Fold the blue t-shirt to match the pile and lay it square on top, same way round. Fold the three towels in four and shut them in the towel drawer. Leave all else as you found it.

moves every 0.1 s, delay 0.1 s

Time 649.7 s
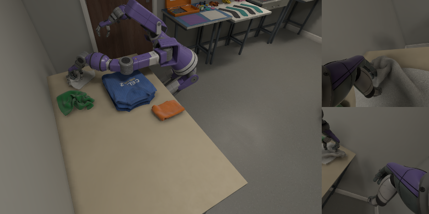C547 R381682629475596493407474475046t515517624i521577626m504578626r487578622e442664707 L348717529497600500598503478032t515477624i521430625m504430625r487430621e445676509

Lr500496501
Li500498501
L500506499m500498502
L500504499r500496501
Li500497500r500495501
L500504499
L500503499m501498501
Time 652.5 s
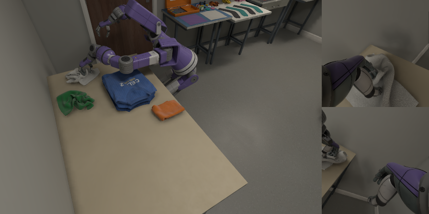C547 R381682629475597493407474475046t515517624i521577626m504578626r487578622e442664707 L360718548498600499597502524033t515477624i521429625m504429625r488428622e445674508

hold
Lm501500500
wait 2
Lm500501500
L500501500
L500502500
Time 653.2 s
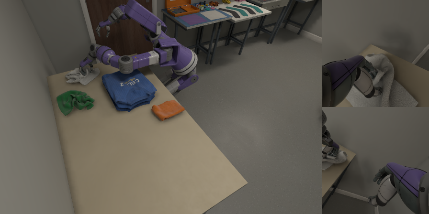C547 R381682629475597493407474475046t515517624i521577626m504578626r487578622e442664707 L360719549498600499597502525033t515477624i521429625m504429625r488428622e445674508

Lt500499501i500502500m500502500r500503500
L501502500t500497500r500507500
L502502500t501490498i500506499m500503499
L503502500t501484496i500510498m500506499r500506500
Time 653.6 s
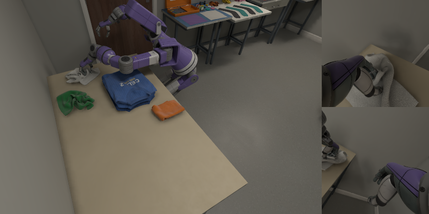C547 R381682629475597493407474475046t515517624i521577626m504578626r487578622e442664707 L360719549498600499597502525031t515476624i521430625m504431625r488431622e445674508

L503501501t501485496i500510498m500505499
L503501501i500507498m500504499r500503500
Lt500494499i500505499m500504499r500504500
L502501501i500505499
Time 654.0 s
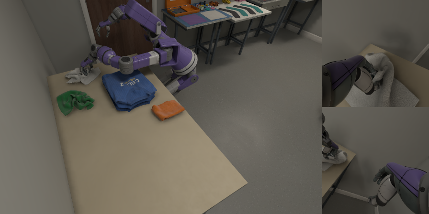C547 R381682629475597493407474475046t515517624i521577626m504578626r487578622e442664707 L361719549498600499597502525008t516460621i521439624m504436624r488437622e445674508

L503501501t500496499i499505499m500503500
L503501501t500495499i499506499m500503500r500503500
L503501500t500494498m500504499
L503501501i500507498m500504499r500503499
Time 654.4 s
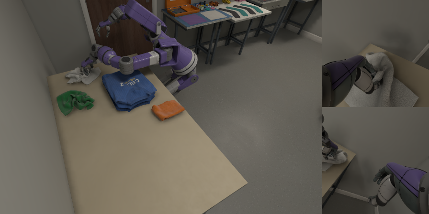C547 R381682629475597493407474475046t515517624i521577626m504578626r487578622e442664707 L362719549498600499597502525006t516460621i520440624m504439624r488440622e446674507

L503502501t500493498i500508498m500504499r500503499
hold
L502501500
L503501500t500492497m500504499r500502500
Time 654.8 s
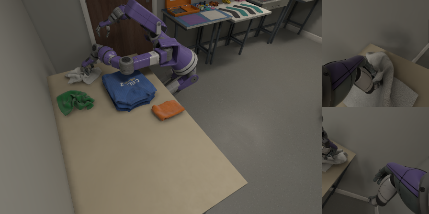C547 R381682629475597493407474475046t515517624i521577626m504578626r487578622e442664707 L363719550498600499597502525005t516460622i521441625m504440624r488443622e446674507

L503502500i500508497
hold
L501501500t500491497
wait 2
L500502500m500504499r500501500
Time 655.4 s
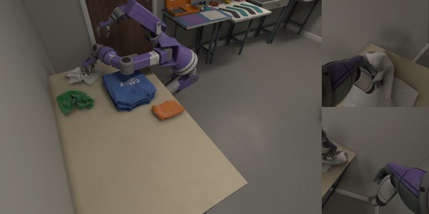C547 R381682629475597493407474475046t515517624i521577626m504578626r487578622e442664707 L364719550498600499597502525004t516460622i521441625m504441624r487444622e447674506

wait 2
L500500500500499500500i499509497
L501499501500497499500r500501500
L502498501501495499500
L502497501501494500500
L502497501500493500500m501504499
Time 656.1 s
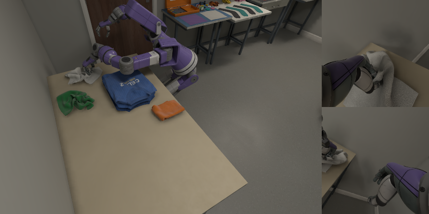C547 R381682629475597493407474475046t515517624i521577626m504578626r487578622e442664707 L365719550499600499596501528004t516460622i520441625m503441625r487444622e446674507

L502498501500491500500t501491497
L502499501500490500500r500501500
L502499502500491500500t501490497
L502500501500491500500m500504498
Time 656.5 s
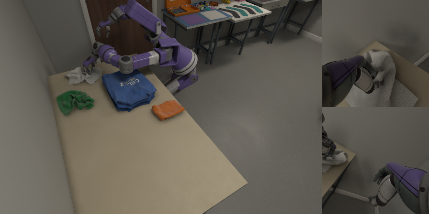C547 R381682629475597493407474475046t515517624i521577626m504578626r487578622e442664707 L365718550499600500592501539003t516460622i520441625m504442625r487445622e445674508

L501500501500491500500
L501500501500490500500i500510497
L502500502500490500500m500505498
L502500501500490500500r500501500
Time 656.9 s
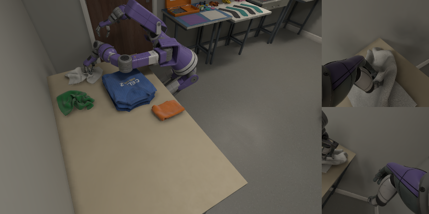C547 R381682629475597493407474475046t515517624i521577626m504578626r487578622e442664707 L366718551499600500586501551003t515460622i521441625m504442625r487446622e443673511

L501500501500491500500t501489496
L501500500500492500500
L501500500500494500500e497496505
L500500500500495500500
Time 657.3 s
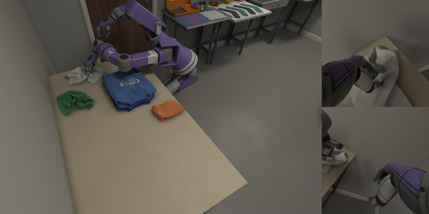C547 R381682629475597493407474475046t515517624i521577626m504578626r487578622e442664707 L367718551499600500578501562003t515460622i521441625m504442625r487446622e442673514

L500500501500496500500
hold
L500500500
hold
